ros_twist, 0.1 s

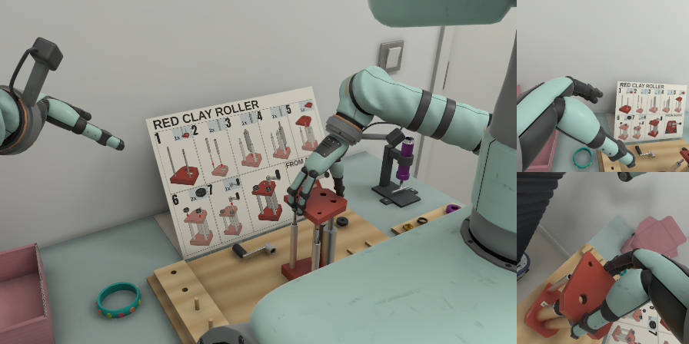R 433 -193 191, 1 1 -100, -2 100 1, 79, tips 13 -10 103, 18 82 106, 3 82 105. L 450 146 394, 14 -81 -57, -99 -17 0, 81, tips 13 10 103, 18 -89 104, 3 -90 105. Base. Camera -91 240 614, 76 -45 -48, -51 -86 0

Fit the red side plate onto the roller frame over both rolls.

right_twist: {linear: {x: 0.001, y: 0.007, z: -0.004}, angular: {x: 0.00, y: 0.00, z: 0.00}}
right_gripper: {position: 0.065}
right_thumb: {thumb_x: 0.000, thumb_y: 0.000, thumb_z: 0.000}
right_index: {index_x: 0.000, index_y: 0.000, index_z: 0.000}
right_middle: {middle_x: 0.000, middle_y: 0.000, middle_z: 0.000}
left_twist: {linear: {x: 0.000, y: 0.000, z: 0.000}, angular: {x: 0.00, y: 0.00, z: 0.00}}
left_gripper: {position: 0.081}
left_thumb: {thumb_x: 0.000, thumb_y: 0.000, thumb_z: 0.000}
left_index: {index_x: 0.000, index_y: 0.000, index_z: 0.000}
left_middle: {middle_x: 0.000, middle_y: 0.000, middle_z: 0.000}
cmd_vel: {linear: {x: 0.000, y: 0.000}, angular: {z: 0.00}}
